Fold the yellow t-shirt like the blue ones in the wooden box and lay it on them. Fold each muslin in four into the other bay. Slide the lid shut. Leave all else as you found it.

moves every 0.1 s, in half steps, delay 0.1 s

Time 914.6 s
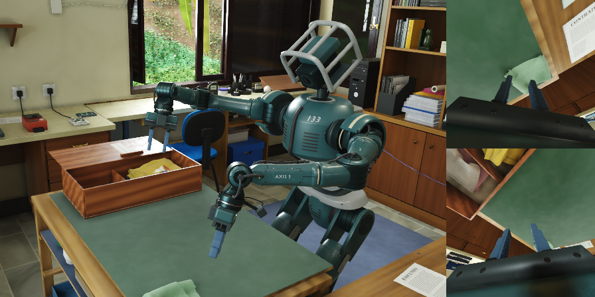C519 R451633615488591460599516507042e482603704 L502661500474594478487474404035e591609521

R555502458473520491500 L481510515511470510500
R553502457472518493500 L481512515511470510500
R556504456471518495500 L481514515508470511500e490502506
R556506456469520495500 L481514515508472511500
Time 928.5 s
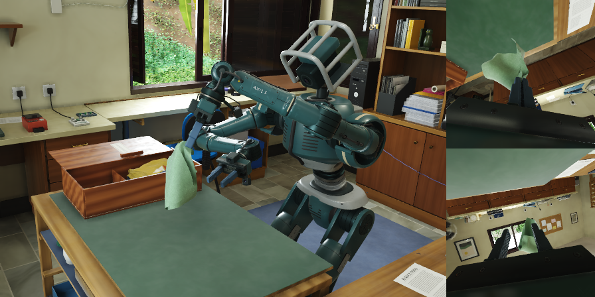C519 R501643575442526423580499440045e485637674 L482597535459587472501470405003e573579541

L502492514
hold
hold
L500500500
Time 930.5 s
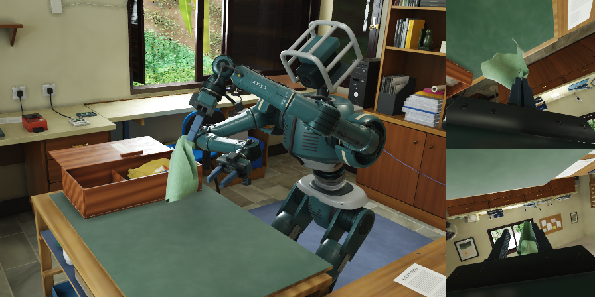C519 R501643574442526423580499440045e485637674 L483596537460587472496468405003e573578542

L501496498490514488500
L503496499485518486500
L503496499482520482500
L502496496479522480500
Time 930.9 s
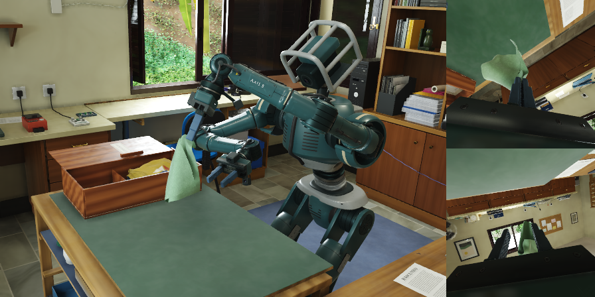C519 R501643575442526423580499440045e485637674 L483595537465588469482461409003e570576545

L502498496479524480500
L504498497478524482500
L504496497477524484500
L502498496475526483500e500488509
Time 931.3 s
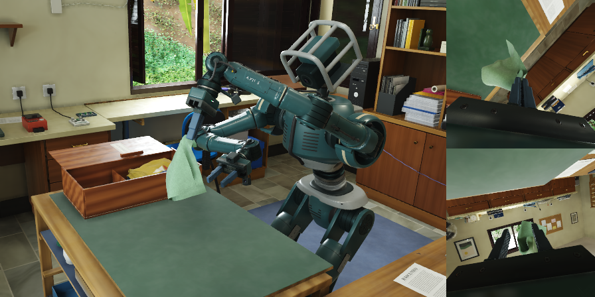C519 R501643574442526423580499440045e485637674 L484594536471587460461451422003e569575548

L502498496475526483500
L503498499477524484500
L504500497477524484500
L502500496476524486500
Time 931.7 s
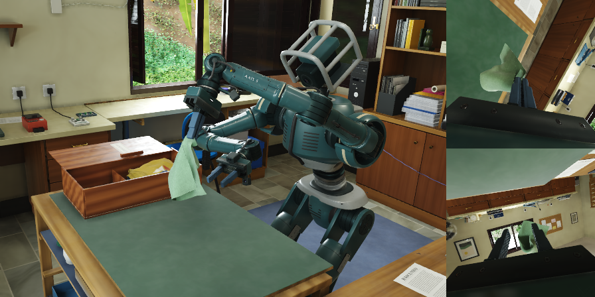C519 R501643574442526423580499440045e485637674 L484594536473583451444445438003e569573549

L502500496475524487500
L502500496473524486500
L502500496473524486500
L502500496473524486500
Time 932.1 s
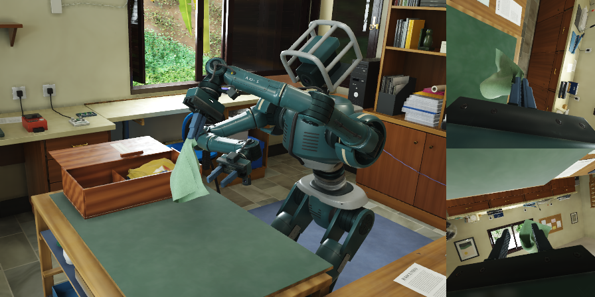C519 R501643574442526423580499440045e485637674 L485594535472576441428442461003e570573548

L502500496474524489500
L502502496474522489500
L504502497472522488500e516490490
L504502497471524490500
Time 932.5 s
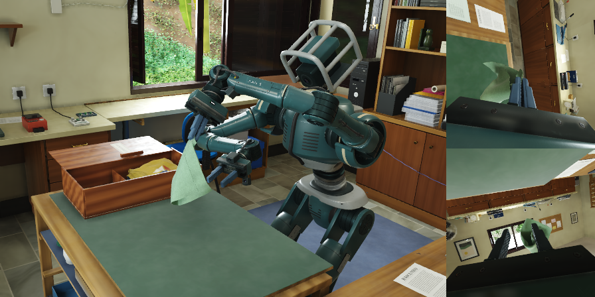C519 R501643574442526423580499440045e485637674 L485594534466564431418444489003e574571545

L501502498471524490500
L502504496473522491500
L501504498475520492500
L501502498477516493500
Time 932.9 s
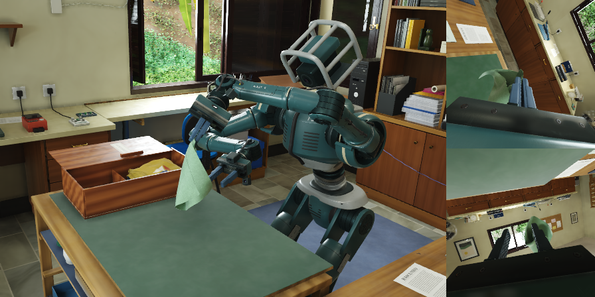C519 R501643574442526423580499440045e486637674 L486595534458551425414451515003e577570542

L501500498480512495500
L501502498486510497500
hold
L500500500498502499500
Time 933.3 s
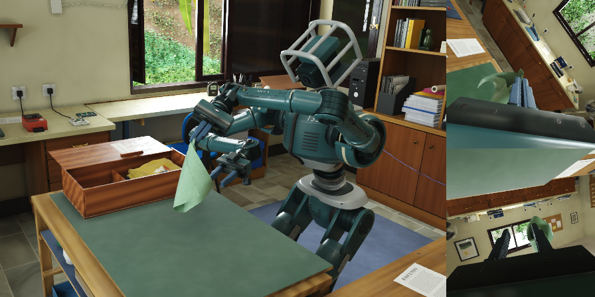C519 R501643575442526423580499440045e486637674 L486595533453544423415456527003e579570541

hold
hold
hold
hold
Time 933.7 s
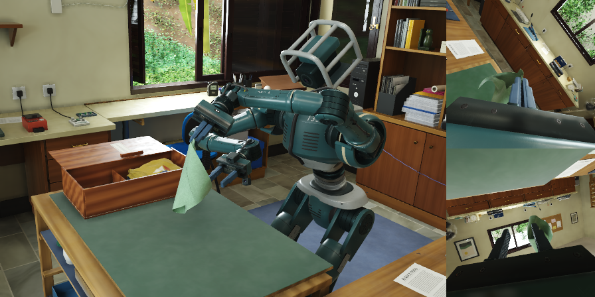C519 R501643575442526423580499440045e486637674 L486595533452543423415456528003e579570541

hold
hold
hold
hold
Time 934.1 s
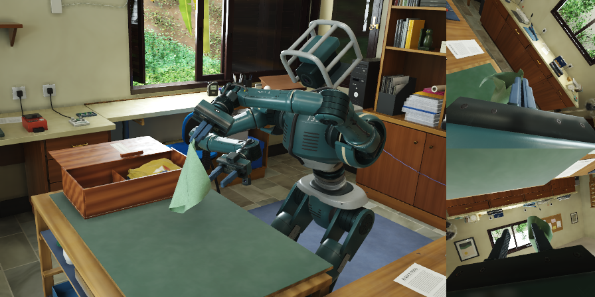C519 R501643574442526423580499440045e486637674 L486595533452543423415456528003e579570541

hold
hold
hold
hold
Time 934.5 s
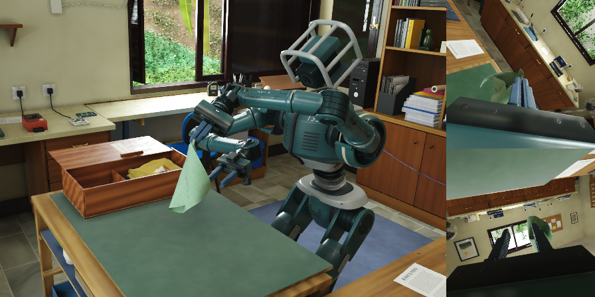C519 R501643574442526423580499440045e486637674 L486595533453543423415456528003e579570541

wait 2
R499500497 L497500505
R497498496499500502500 L494500512
R497498496 L488502523
R496498494499500502500 L485502530
R496496491 L482502536e478494527
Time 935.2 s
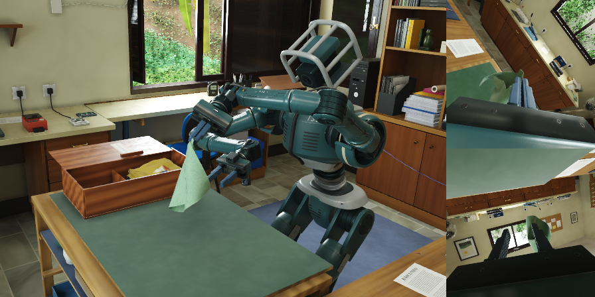C519 R501642574442525423580500440045e486637674 L484596536453543423415456528003e577570543

R496496491499500502500 L482502536
R496496494496500503500 L481500537
R496496494 L480502539
R496496491 L480502539
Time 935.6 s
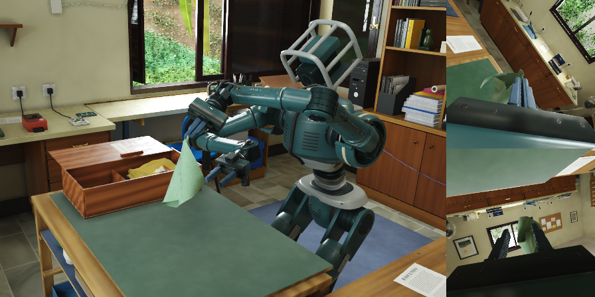C519 R500642572442523422580500440045e486637673 L481596544453543423415456528003e572569548

R496496491499500502500 L481502537500500500500
R496496494 L483502534
R496496494497498501500 L484502532
R496496494 L487502525
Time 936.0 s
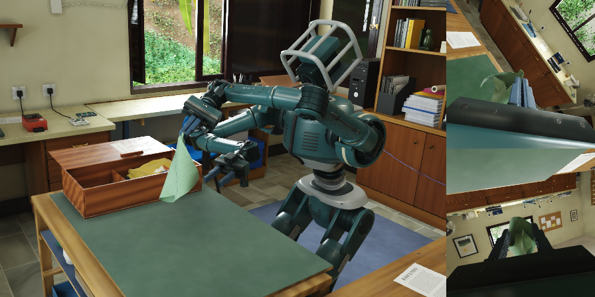C519 R499641570441522422580500440045e486636673 L476596553453543423414456528003e566571556

R497498496499500502500 L491502518
L495500509
hold
hold
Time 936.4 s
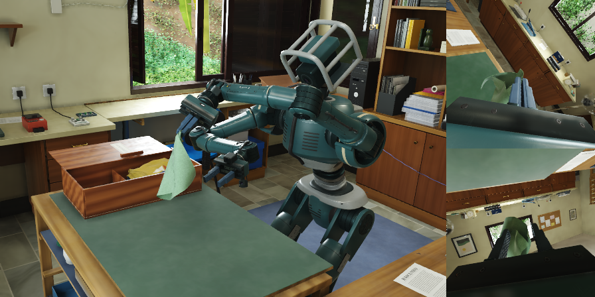C519 R498640570442521422580500440045e486637672 L475597556453543423414457528003e564571558

hold
hold
hold
hold
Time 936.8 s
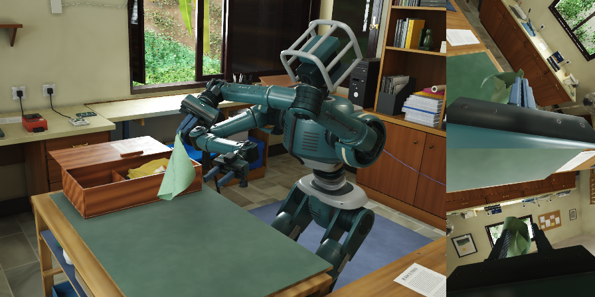C519 R498640570442521422580500440045e486637672 L475597556453543423414456528003e564571558

hold
hold
hold
hold
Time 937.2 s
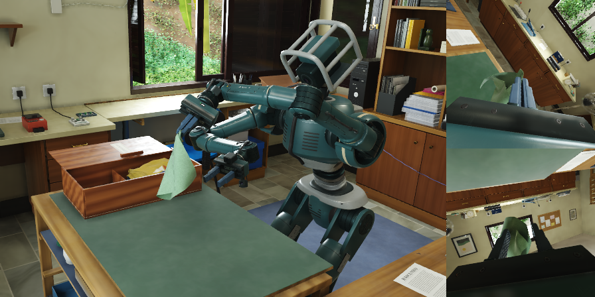C519 R498640570442521422580500440045e486636672 L475597556453543423414456528003e564571558

hold
hold
hold
R498490499
R497478496500498500500e494484499
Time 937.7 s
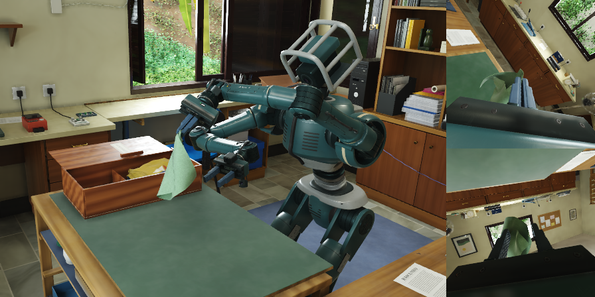C519 R498640570442521422580500440045e486636672 L475597556453543423414456528003e564571558

R495466493500496500500e492476498
R489460490501496498497e489470499
R488456485501494498497e490466497
R487458482501494498500
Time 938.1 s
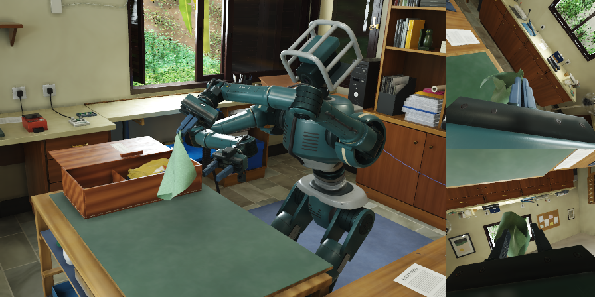C519 R497633568444521420582500443042e484630672 L475597556453543423414456528003e564571558

R486464479501492498500
R485472477503492499497
R482482473504492497500
R483490471504492497500
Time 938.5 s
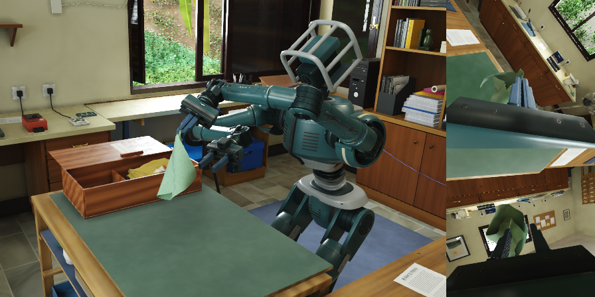C519 R493626563449523417585500447039e483625671 L475597556453543423414456528003e564571558

R483496471504492497500
R483498471504494497497
R486500475503494499500
R491502482503496499500
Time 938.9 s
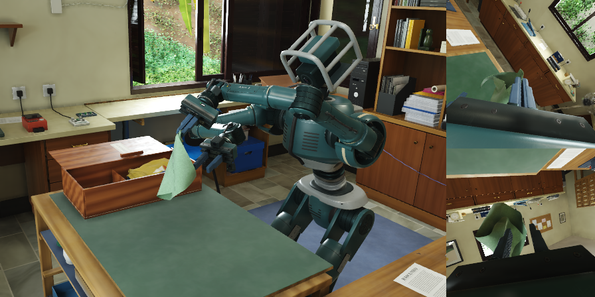C519 R490625557453527416588500452036e483623669 L475597556453543423414456528003e564571558

R496500491
hold
hold
R500500500
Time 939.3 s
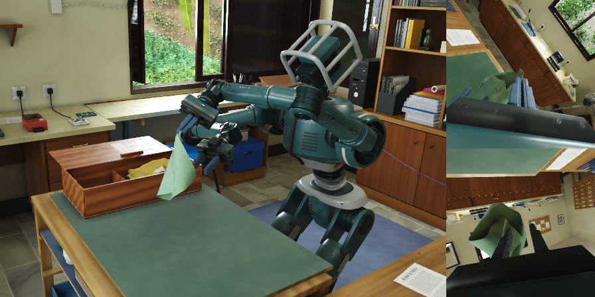C519 R489625555455527415588500453036e483623668 L475597556453543423414456528003e564571558

hold
R496504494
R494506486500498500500
R491508478e502492487
R487508473500500500497e503496486
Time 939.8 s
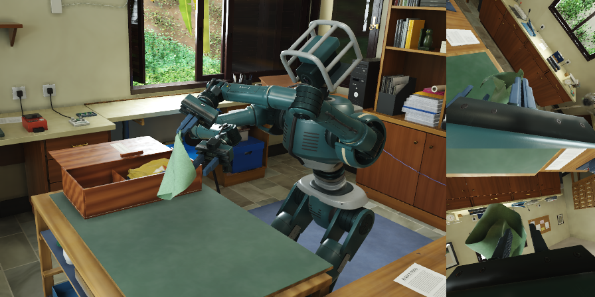C519 R488626552455528415589500454036e483623667 L475597556453543423414456528003e564571558

R485508472500500500497
R485510472
R488508476
R493506483
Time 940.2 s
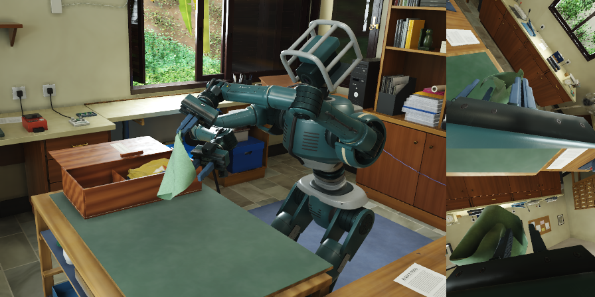C519 R484628546455528415589500454033e484623663 L475597556453543423414456528003e564571558

R497502492
hold
hold
R500500500500500500492
hold
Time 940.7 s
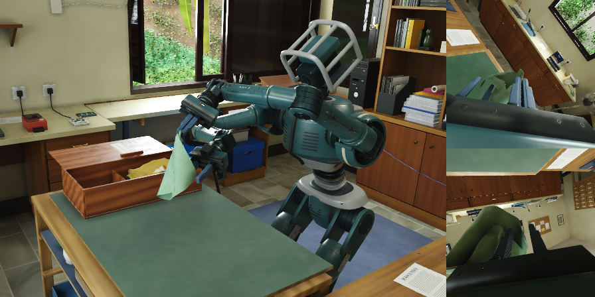C519 R484628545455528415589500454032e485623662 L475597556453543423414456528003e564571558

hold
hold
R500500500500500500492
hold
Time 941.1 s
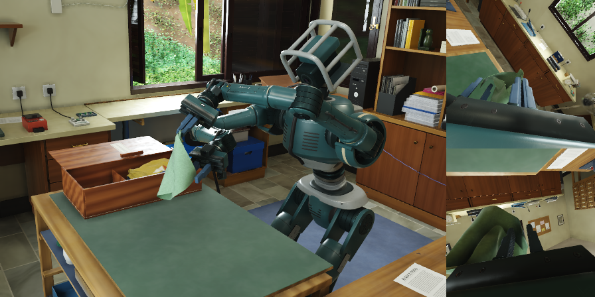C519 R484628545455528415589500454021e485624662 L475597556453543423414456528003e564571558

R500500500500500500492
hold
R500500500500500500491
hold
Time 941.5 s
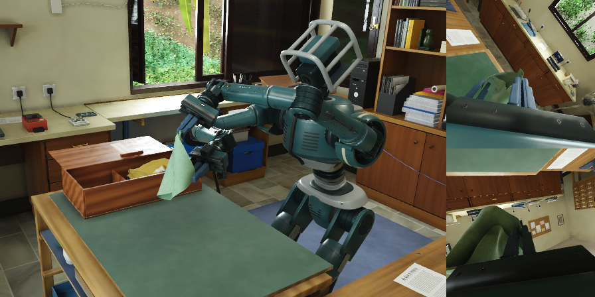C519 R484628545455528415589500454002e485624662 L475597556453543423414456528003e564571558

hold
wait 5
R497492501 L503492495502500501500
R497484501502498501500 L505484491
R495474502 L509474487504500500500
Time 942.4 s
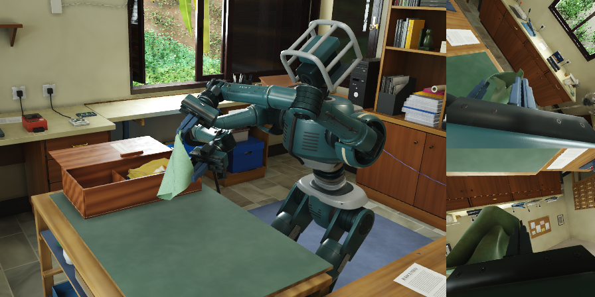C519 R484627545456528415589500454002e484622662 L475595555453544424415456528003e565570557

R495468502501498498500 L511468483506500501500
R492462503501498498500 L513460478507500504500e524480488
R492458503502496501500 L515456474505500503500
R492456503502496501500e495462506 L515456474505500503500
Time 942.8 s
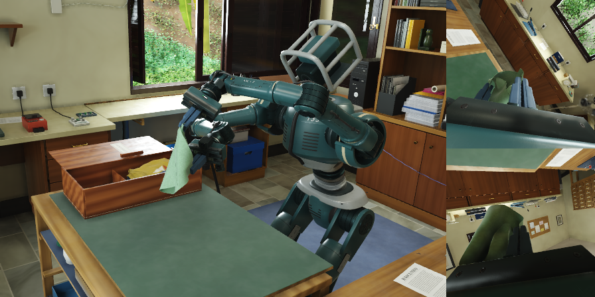C519 R482620545457529414589500455002e483617663 L477588551452546425415454526003e570567555

R491456500503498499500 L514456476507500504500
R493460501503498499500 L513460478508500502500
R495466502 L511464479506500501500
R494472504500498500500 L508472484504500502500
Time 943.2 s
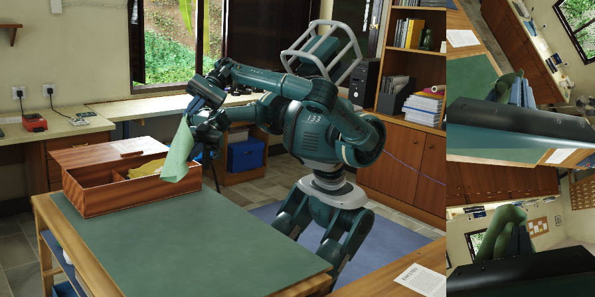C519 R481612546459530414590501457002e483611663 L480580547451549428416451523003e573565552

R495480502 L505480489
L503490495
hold
hold
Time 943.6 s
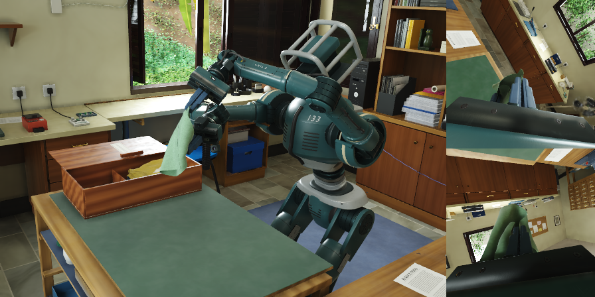C519 R480608546460530414591500458002e483609664 L481575544451550429416450523003e575564551

L500500500
hold
L500500500502500501533
hold
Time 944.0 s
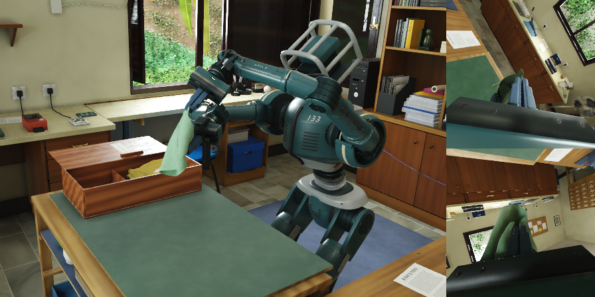C519 R480608546460530414591501458002e483609664 L481575544451550429416450522004e575564551

hold
hold
hold
hold
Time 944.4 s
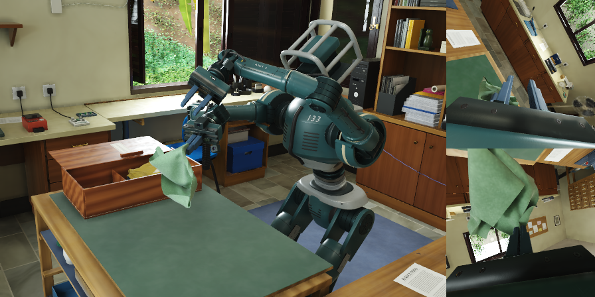C519 R480608546460530414591501458002e483609664 L481575544451550429416450522035e575564551

hold
hold
hold
hold
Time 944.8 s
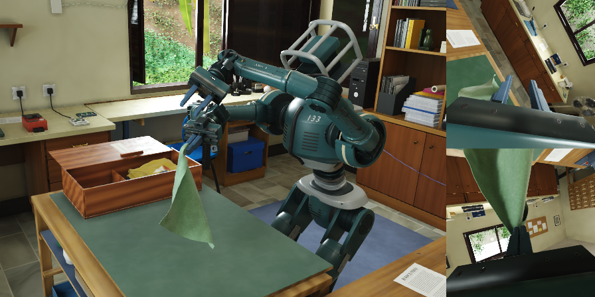C519 R480608546460530414591501458002e483609664 L481576544451550429416450522036e575564551

hold
hold
hold
hold
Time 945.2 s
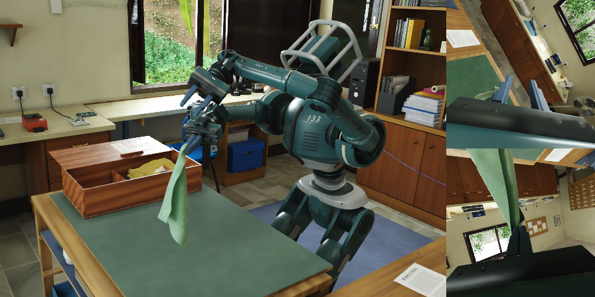C519 R480608546460530414591501458002e483609664 L481576544451550429416450522036e575564551

hold
hold
hold
hold
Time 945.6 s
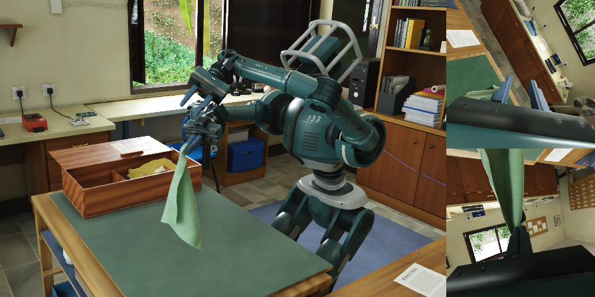C519 R480608546460530414591501458002e483609664 L481576544451550429416450522036e575564551

hold
hold
hold
hold
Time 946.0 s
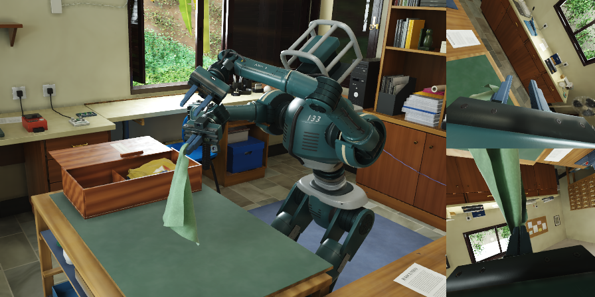C519 R480608546460530414591501458002e483609664 L481575544451550429416450522036e575564551

hold
hold
hold
hold
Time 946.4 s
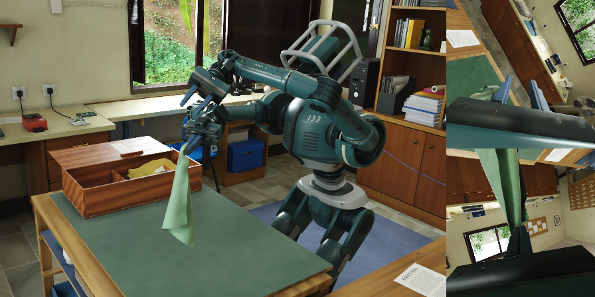C519 R480608546460530414591501458002e483609664 L481575544451550429416450522036e575564551

hold
hold
hold
hold
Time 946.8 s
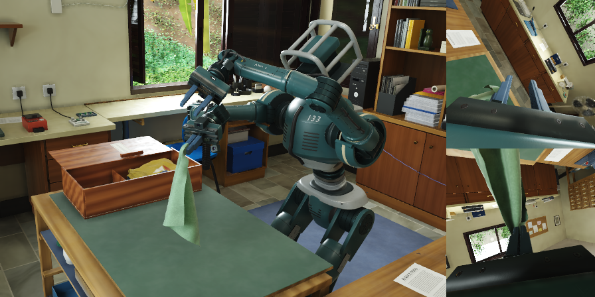C519 R480608546460530414591501458002e483609664 L481576544451550429416450522036e575564551

hold
hold
hold
hold
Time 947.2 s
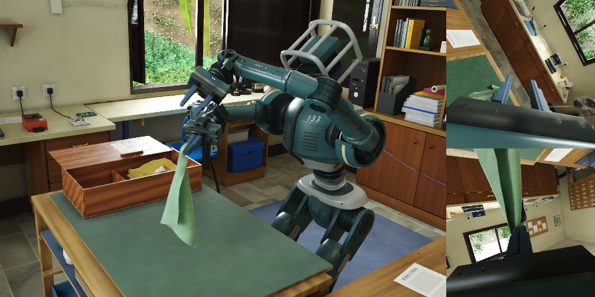C519 R480608546460530414591501458002e483609664 L481575544451550429416450522036e575564551

hold
hold
hold
hold
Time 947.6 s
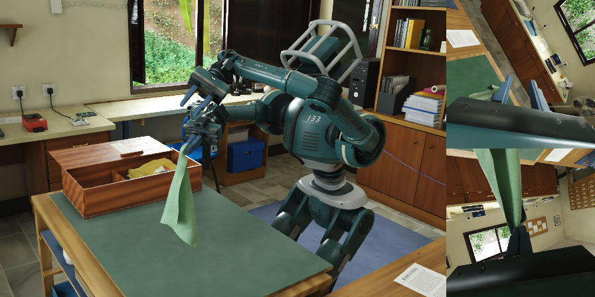C519 R480608546460530414591501458002e483609664 L481575544451550429416450522036e575564551

hold
hold
hold
hold
